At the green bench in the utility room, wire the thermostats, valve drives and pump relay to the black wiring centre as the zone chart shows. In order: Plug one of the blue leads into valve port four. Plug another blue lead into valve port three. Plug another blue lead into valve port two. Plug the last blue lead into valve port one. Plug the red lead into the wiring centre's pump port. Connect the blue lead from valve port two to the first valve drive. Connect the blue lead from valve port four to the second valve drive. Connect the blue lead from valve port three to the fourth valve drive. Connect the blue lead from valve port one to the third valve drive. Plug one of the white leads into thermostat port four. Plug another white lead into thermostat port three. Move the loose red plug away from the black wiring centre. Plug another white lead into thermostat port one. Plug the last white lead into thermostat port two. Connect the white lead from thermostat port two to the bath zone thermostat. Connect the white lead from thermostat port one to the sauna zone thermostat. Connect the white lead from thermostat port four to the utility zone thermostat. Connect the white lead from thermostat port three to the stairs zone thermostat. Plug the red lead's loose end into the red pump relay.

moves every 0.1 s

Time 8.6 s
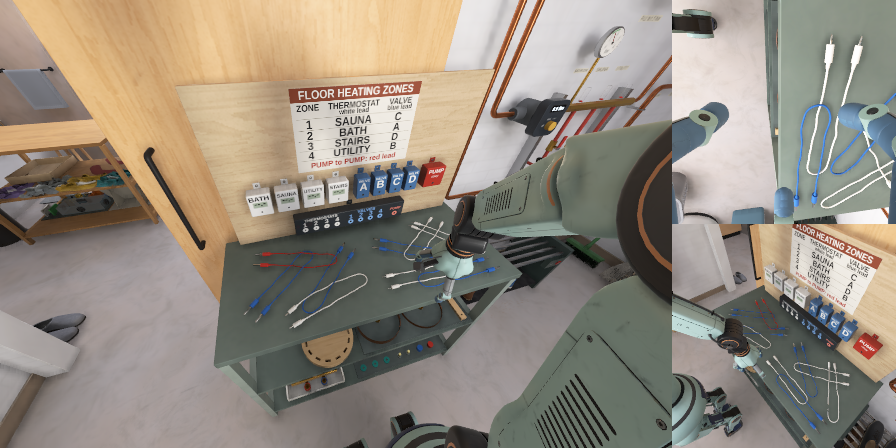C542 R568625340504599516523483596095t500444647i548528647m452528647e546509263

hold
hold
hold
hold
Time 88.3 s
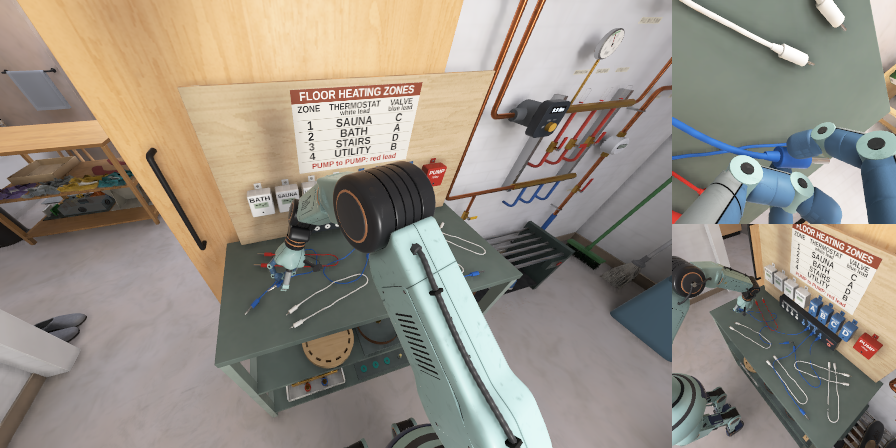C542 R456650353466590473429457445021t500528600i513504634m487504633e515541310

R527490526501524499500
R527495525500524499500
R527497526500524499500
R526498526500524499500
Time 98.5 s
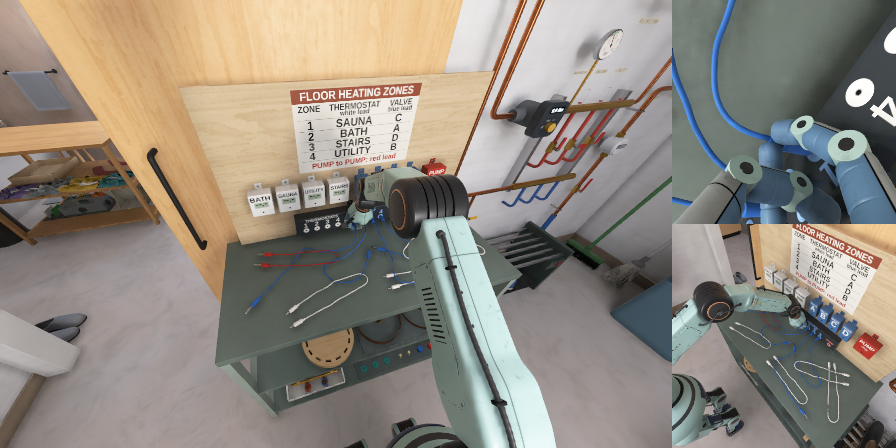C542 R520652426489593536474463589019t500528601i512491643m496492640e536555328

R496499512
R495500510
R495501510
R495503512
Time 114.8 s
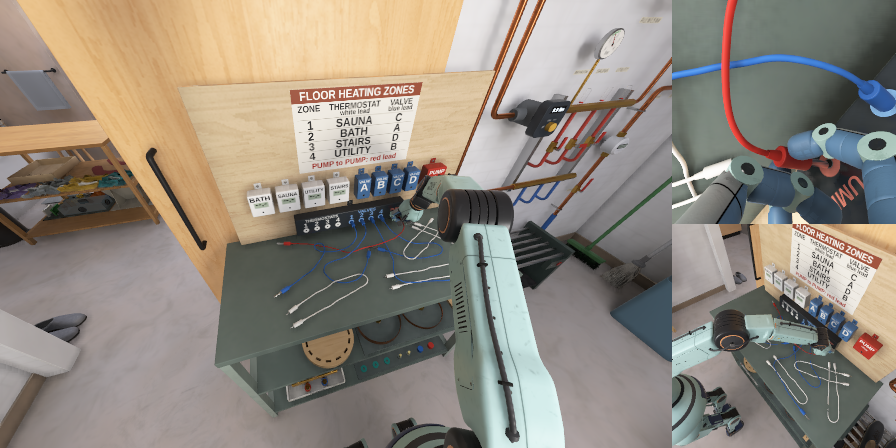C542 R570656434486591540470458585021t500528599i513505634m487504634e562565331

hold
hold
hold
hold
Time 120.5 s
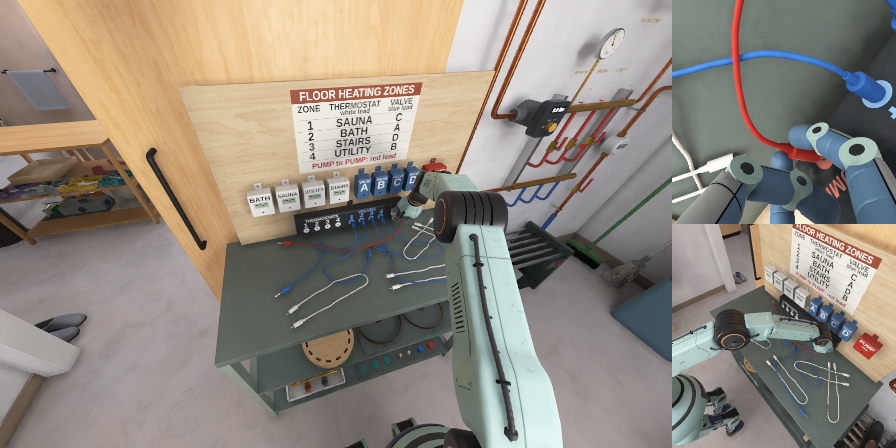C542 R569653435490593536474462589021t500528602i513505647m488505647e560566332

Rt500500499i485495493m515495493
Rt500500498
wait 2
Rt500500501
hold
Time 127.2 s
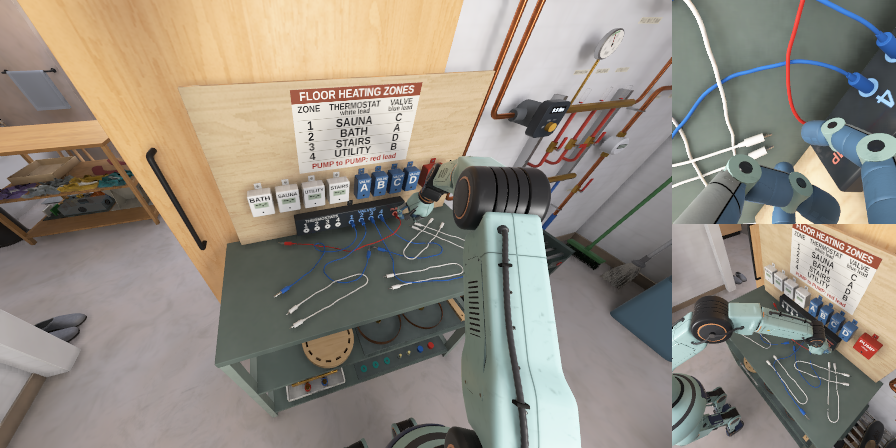C542 R573641422490592537474462589036t500528602i522512646m479512646e561548322

R503497489
hold
hold
hold
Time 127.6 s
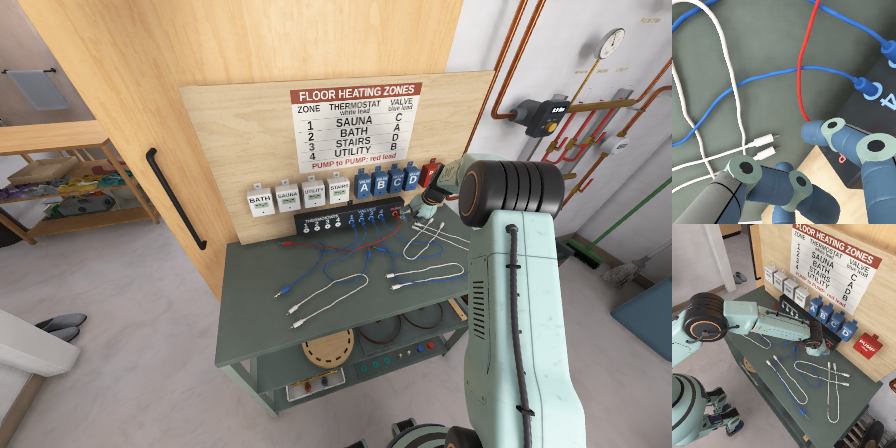C542 R574640419490593536474462589036t500528603i522512646m479512646e561545320

R495501497500495501500t500490511i498499491m502499491
R489503493501489501500t500463527i498499487m502499487
R483505489501482501500t500456527i498500488
R478506486502477501500t500463517m500500494
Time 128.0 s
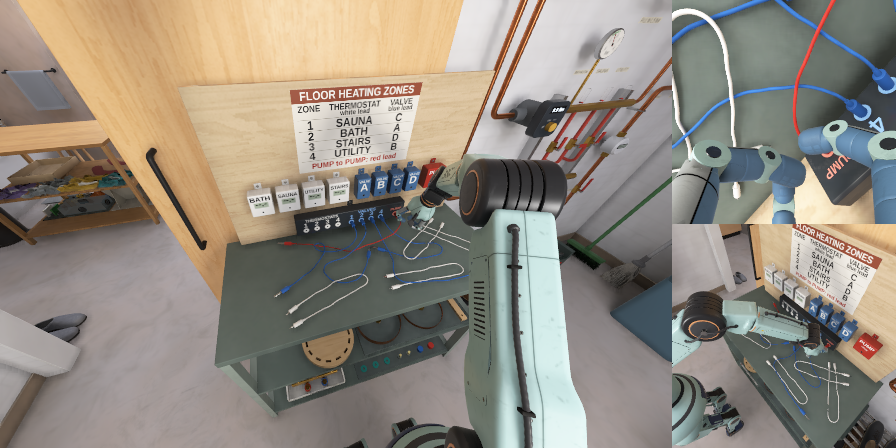C542 R571641417485592536465462585018t500508621i519510636m482511636e561544320

R475507484502474502500t500480506
R473508482501472502500
R472512482501471502500
R473516483502472502500t500498501
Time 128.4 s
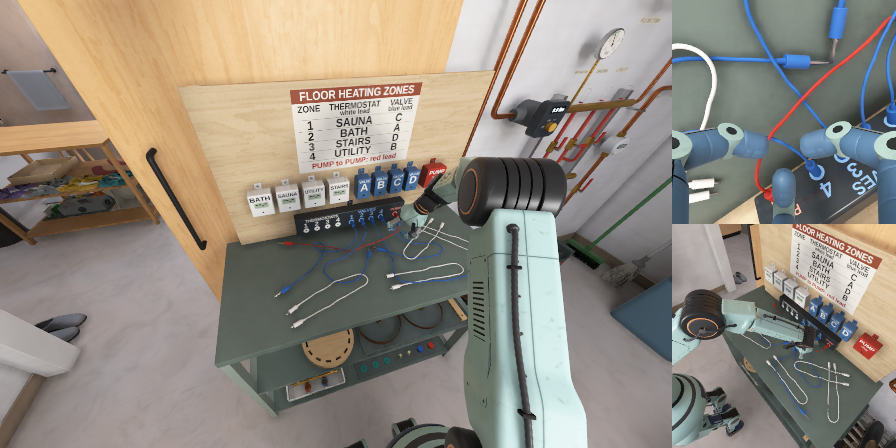C542 R557646409469591527432459560027t500479632i519511633m481511633e559544320

R478524486501477502500
R482530489500481502500
R488527494500488501500
R493520496500493501500
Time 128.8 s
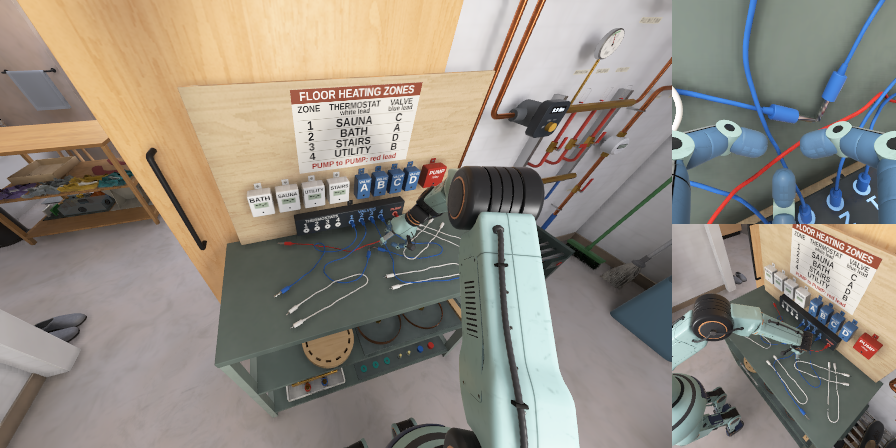C542 R550655404461590519419457540028t500478633i519511633m481511633e559550324

R497510497
R500503499500499500500
hold
hold
Rt500508502
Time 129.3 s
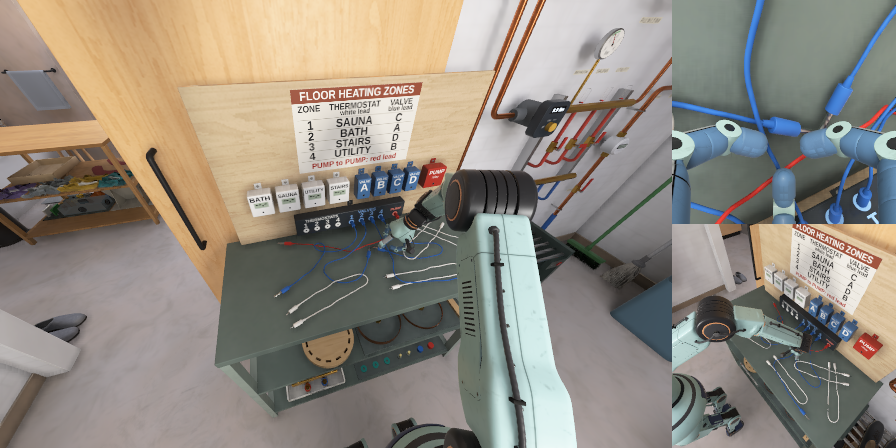C542 R549659403460590517418456536028t500478633i519511633m481511633e559551325

Rt500508506
Rt500515498
Rt500520490
Rt500520489
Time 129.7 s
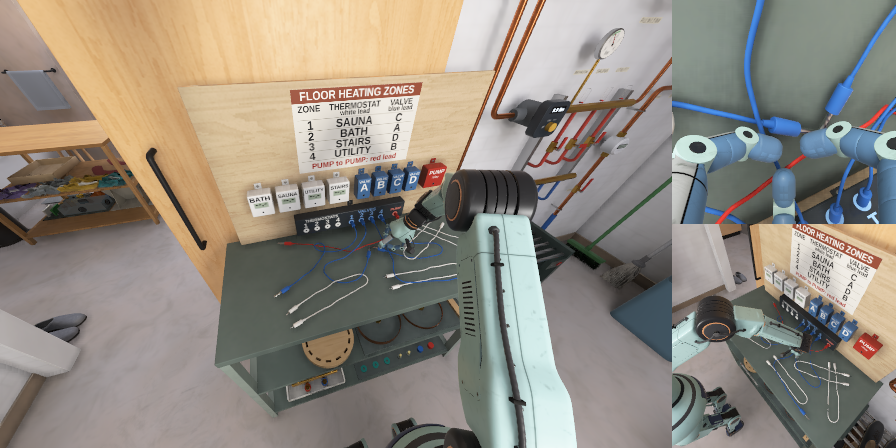C542 R549659403460590517418456536020t500490635i519511633m481511633e559551325

Rt500518487
Rt500516486
Rt500515485
Rt500514484
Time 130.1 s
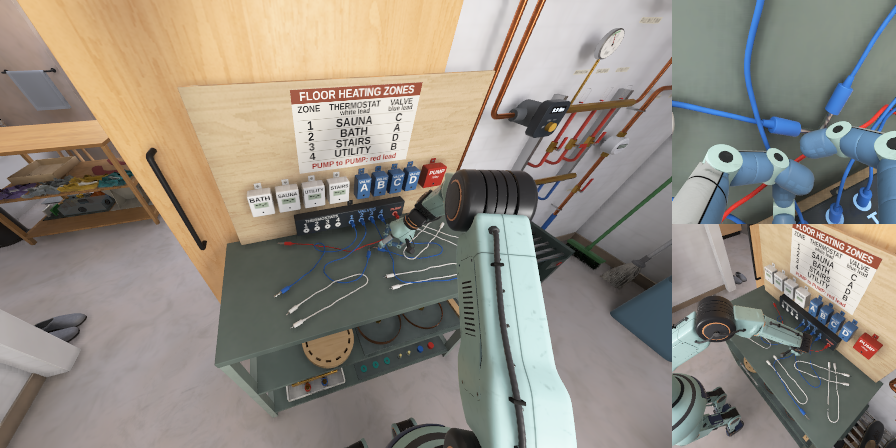C542 R549659403460590517418456536023t500516615i519511633m481511633e559551325

Rt500512485
hold
hold
R506503497501500500500
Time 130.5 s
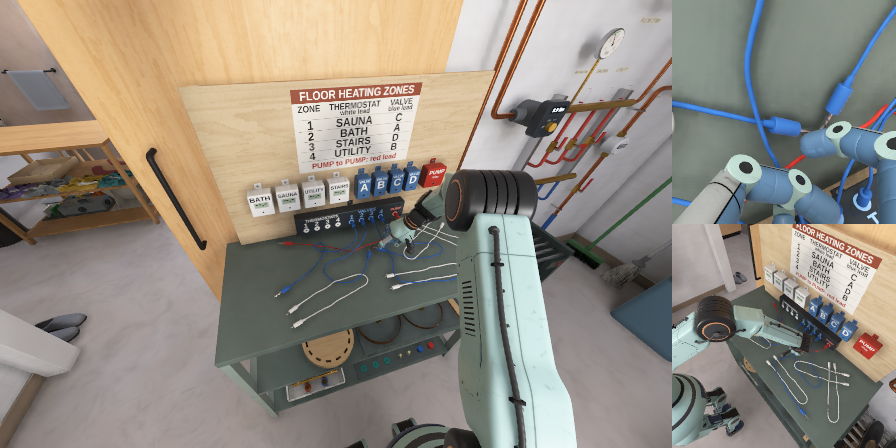C542 R549659403460590517418456536031t500527601i519511633m481511633e559551325

R512505494t500501501
R517506492501499500500t500501502
R518507492
R518508491500499500500
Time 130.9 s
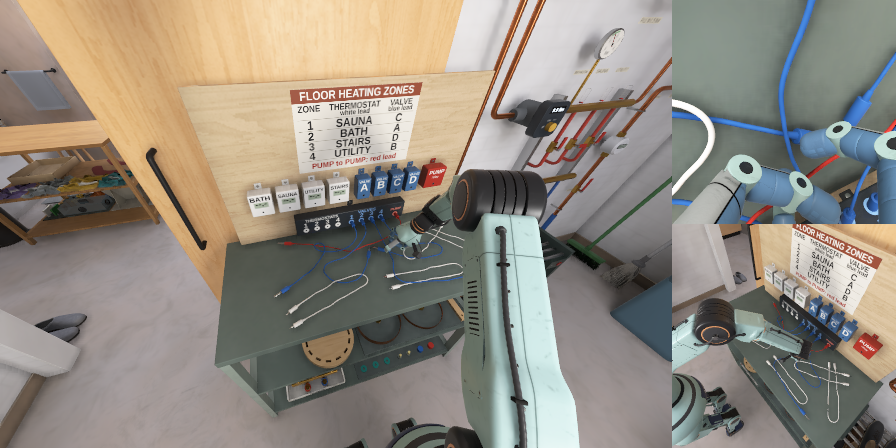C542 R555662400459590518417456535032t500528602i519511633m481511633e562551324

R516508492
R510510495
R504512498
R498511500
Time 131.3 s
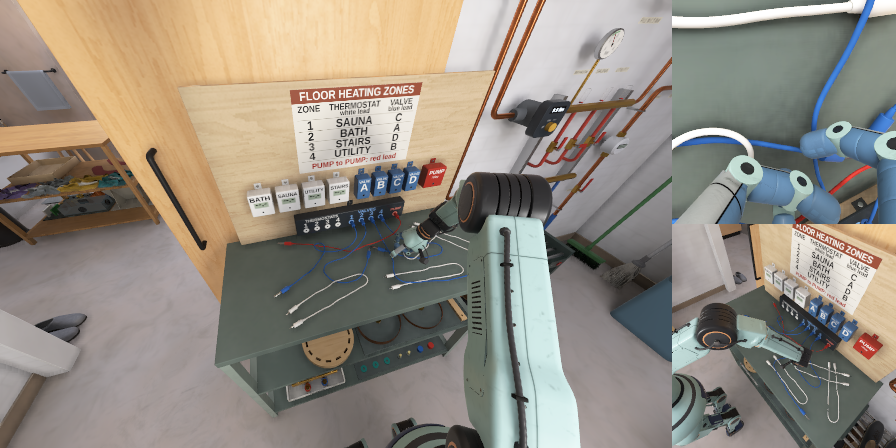C542 R560666398459590517417456534032t500528603i519511633m481511633e565553325

R495507502
R492504503
R491501504
R490500504
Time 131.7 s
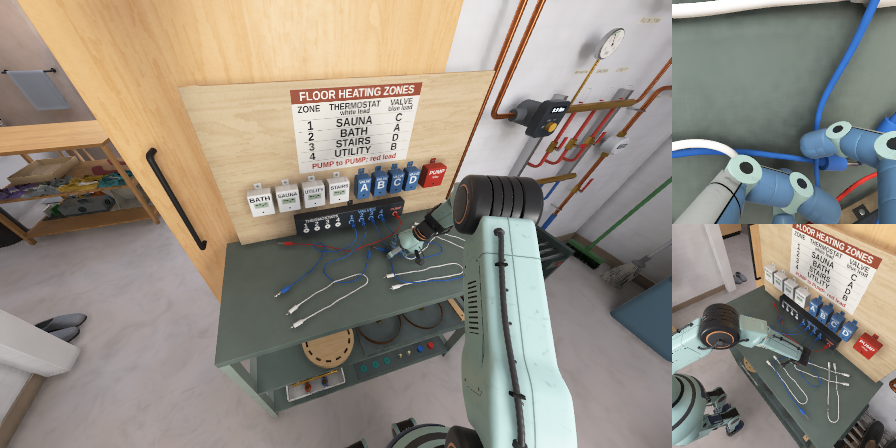C542 R557668399459590517417456534032t500529602i519511633m481511633e564554326

R490500504
R490500504
R490500504
R490500504
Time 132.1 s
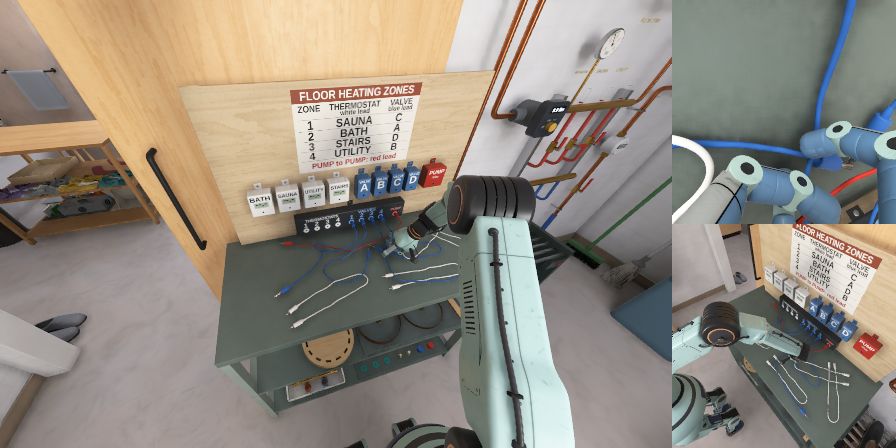C542 R552668401459590517417456534032t500529602i519511633m481511633e561555327

R490500504
R490500504
R491500504
R494500503
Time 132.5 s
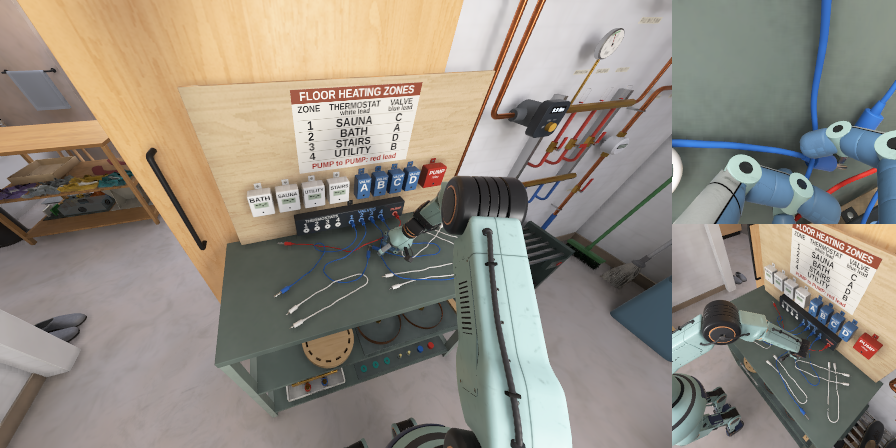C542 R548668402459590517417456534032t500529602i519511633m481511633e559555327

hold
hold
hold
hold
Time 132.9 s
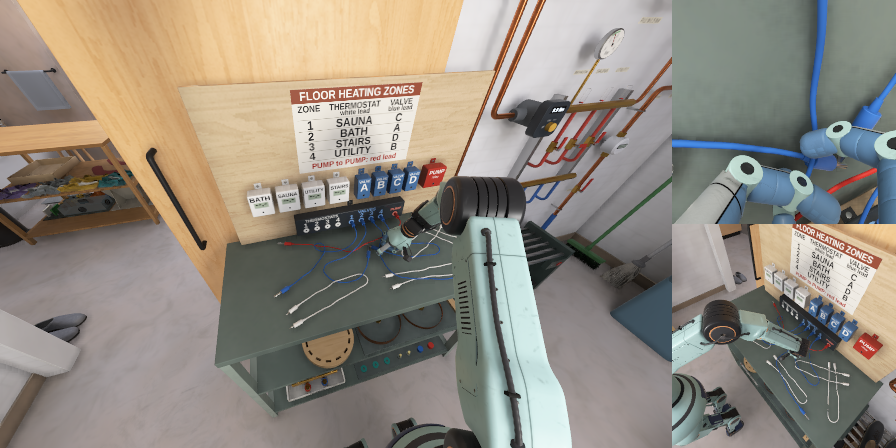C542 R548668403459590517417456534032t500529602i519511633m481510633e559556327

Ri493496502m507496502
Ri492495500m508495500
Ri492495499m509495499
Ri490494496m510494495
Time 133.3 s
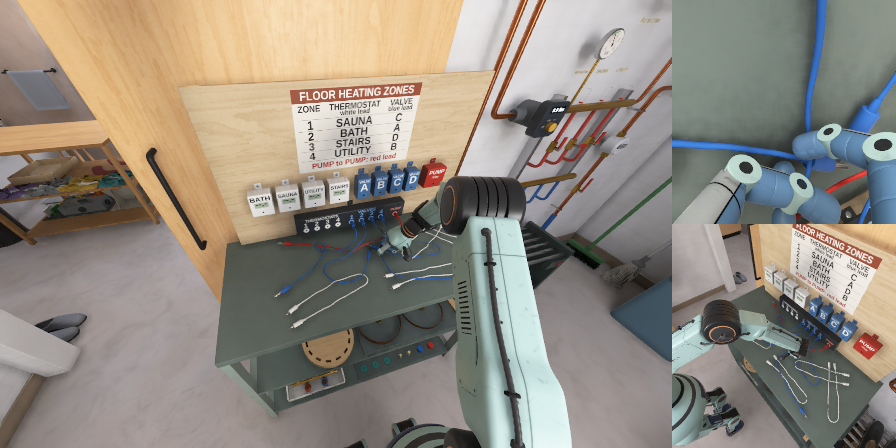C542 R548668403459590518417456534022t500529602i513507634m488507633e559556327

Ri490495496m510495495
Ri490495496m510495495
Ri490495495m510495495
Ri489496493m510496494
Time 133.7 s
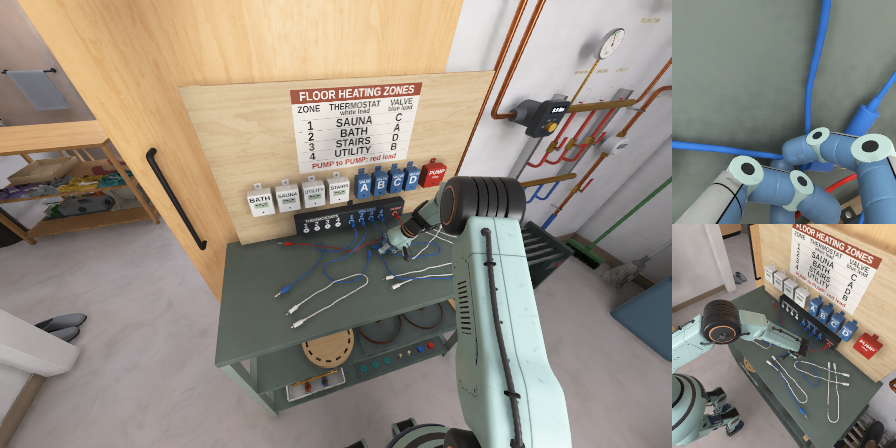C542 R548668403459590518417456534013t500529602i508503632m493502632e559555327

Rm511496493
Rm513498491
Rt500499498
Rt500499497
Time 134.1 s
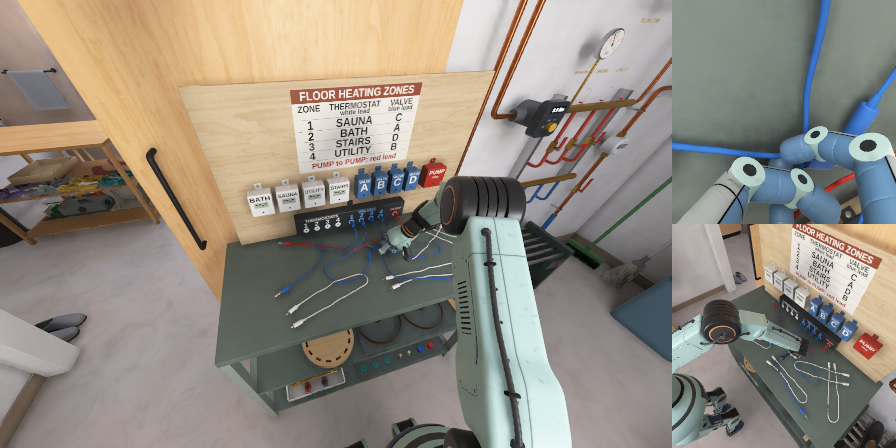C542 R548668403459590518417456534013t500528602i508501632m494501631e559555327

Rm512498491
R500500500t500490513i500504501m498505501
R501493500499499500500t500463530i512511501m486512501
R501484500t500453530i514513500m484514501
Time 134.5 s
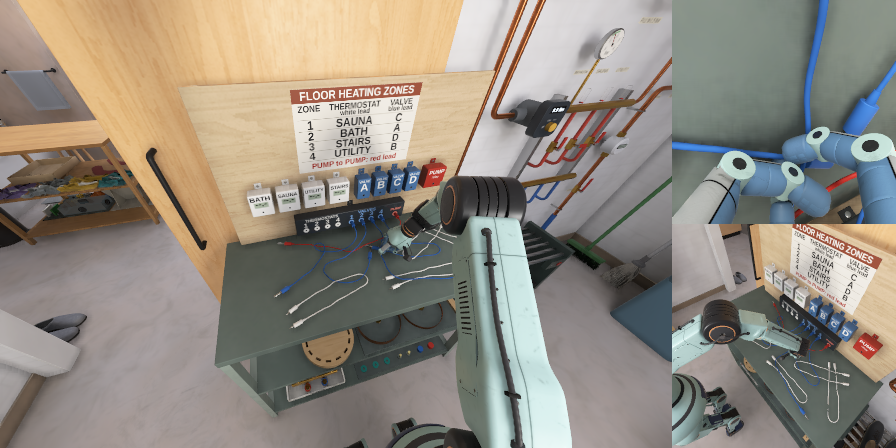C542 R548667402459590517417456534009t500517614i510505633m491505632e559555327

R501480500i513510500m486510501
R500482499t500480507i505503500m495503501
R500489500500500499500t500493501i500499500m501499500
R500496500m502497500
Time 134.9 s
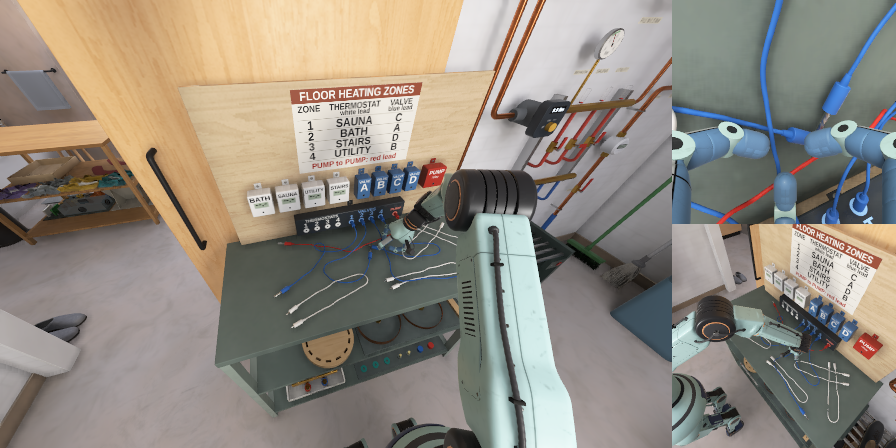C542 R548660402460590517417456534031t500479633i521513632m479513633e559551325

Rt500499500m502498500
Ri499499500
Rt500508503
Rt500509506
